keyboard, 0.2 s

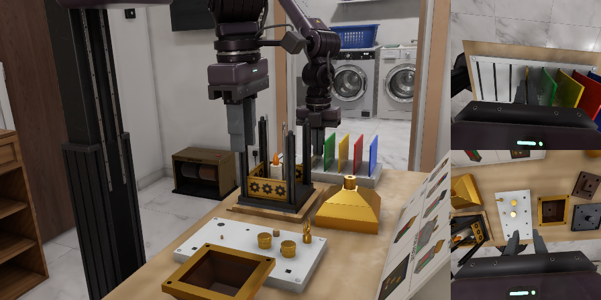R 17 169 596, 0 100 0, -47 0 -88, 28. L 236 342 1060, 0 100 0, 88 0 -48, 3. Base. Camera 376, -2 29 96, 100 6 0

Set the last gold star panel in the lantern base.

L> r25 s1 x3
